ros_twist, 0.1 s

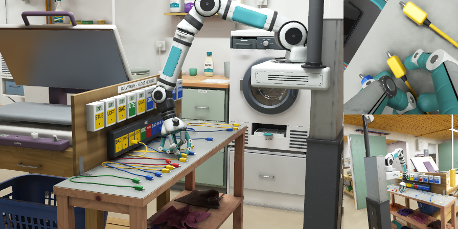R 441 216 12, -40 14 -91, 85 -30 -43, 39, tips 0 28 100, 19 -5 146, 16 22 108, -16 22 108, -20 -6 146. Base. Camera -346 2206 562, 38 -91 -18, -92 -38 0

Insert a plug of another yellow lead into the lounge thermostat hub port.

twist: {linear: {x: 0.000, y: 0.000, z: 0.000}, angular: {x: 0.00, y: 0.00, z: 0.00}}
gripper: {position: 0.039}
thumb: {thumb_x: 0.000, thumb_y: 0.000, thumb_z: 0.000}
index: {index_x: 0.013, index_y: -0.007, index_z: 0.007}
middle: {middle_x: 0.000, middle_y: 0.000, middle_z: 0.000}
ring: {ring_x: 0.000, ring_y: 0.000, ring_z: 0.000}
little: {little_x: 0.000, little_y: 0.000, little_z: 0.000}
cmd_vel: {linear: {x: 0.000, y: 0.000}, angular: {z: 0.00}}
